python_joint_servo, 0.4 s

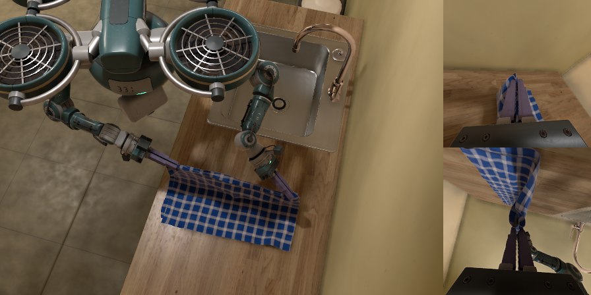R joints 11 25 -54 116 37 -31 -23, 288 102 154, 38 87 -33, -92 35 -15, 3. L joints 12 65 -33 103 -2 -66 -61, 413 474 154, 64 60 -49, 77 -47 43, 3. Torso joints 717. Camera 873 231 1458, -44 2 -90, 5 100 0
right.servo_j([0.196, 0.431, -0.939, 2.024, 0.643, -0.542, -0.396])
right.gripper.move(0.003)
left.servo_j([0.216, 1.136, -0.570, 1.800, -0.028, -1.159, -1.060])
left.gripper.move(0.003)
torso.move(0.717)

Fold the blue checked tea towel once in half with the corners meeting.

right.servo_j([-0.146, 0.274, -0.979, 1.989, 0.113, -0.533, -0.471])
right.gripper.move(0.005)
left.servo_j([-0.236, 1.514, -0.504, 1.772, 0.042, -0.626, -0.540])
left.gripper.move(0.005)
